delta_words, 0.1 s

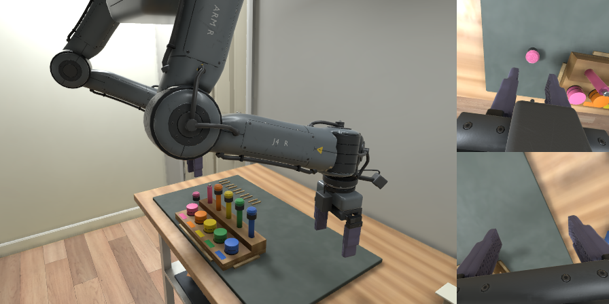R 233 401 581, 2 100 1, 29 0 -96, 94. L -119 403 976, 0 100 0, 53 0 -85, 40. Base. Camera 527, 0 32 95, 100 1 0

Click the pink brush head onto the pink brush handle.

R right 0 L left 1 down 41 away 1 tipaway 0 B500500500
